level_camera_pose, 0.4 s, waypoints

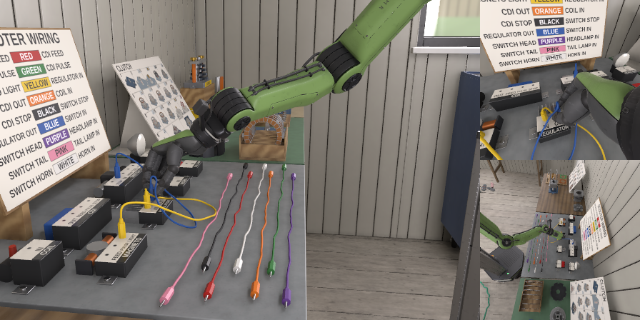R -173 303 844, -35 83 -44, -78 0 62, 6, tips 15 31 124, 16 61 125, 6 44 74, -10 40 66. Base. Camera 358, 0 28 96, 100 0 0
R457576461465583456422500562006t500500500i500500500m500500500r500500500 B500500500

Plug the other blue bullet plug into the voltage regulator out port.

R457576461464582456422500562000t500505499i500492499 B499500500
